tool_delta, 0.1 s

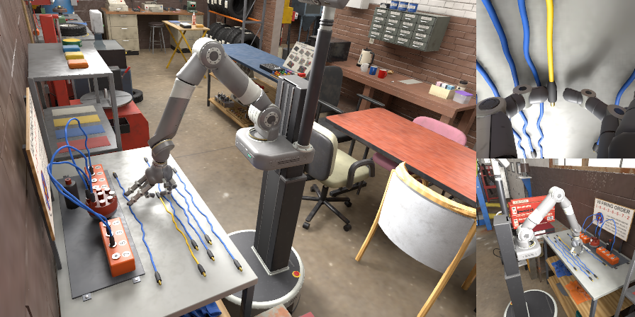R -295 894 1171, -12 99 9, -88 -7 -46, 22, tips 0 -23 157, 30 125 156, 0 22 160, -30 125 157. Base. Camera 904, 4 50 87, 100 -7 0

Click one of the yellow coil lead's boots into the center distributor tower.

R501512505499500500501t500500500i500501501m500500500r500500500 B500500500
